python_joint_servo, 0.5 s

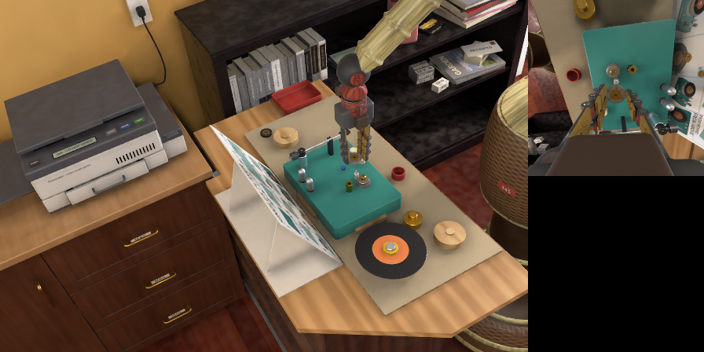R joints 27 16 29 90 0 45 -105, 545 -265 143, 1 0 -100, 98 -22 1, 38. Torso joints 269. Camera 1277 582 1207, -33 -63 -71, -81 57 -13
arm.servo_j([0.479, 0.282, 0.502, 1.567, 0.004, 0.779, -1.835])
arm.gripper.move(0.038)
torso.move(0.269)

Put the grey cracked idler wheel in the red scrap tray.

arm.servo_j([0.646, 0.342, 0.458, 1.474, 0.005, 0.856, -1.690])
arm.gripper.move(0.029)
